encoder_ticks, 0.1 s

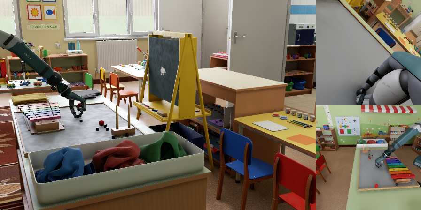R joints -67 36 100 7 -1, 296 573 27, 0 0 -100, 38 93 0, 3, tips 15 33 124, 16 57 126, 7 43 71. Torso joints 471. Base. Camera 1766 -511 534, -62 74 -25, 76 64 0
1287,2458,3188,2122,2036,3,15,33,124,16,57,126,7,43,71,471,0,0,2048

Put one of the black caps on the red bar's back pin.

1286,2459,3187,2122,2036,0,16,43,122,17,49,123,7,43,69,471,0,0,2048
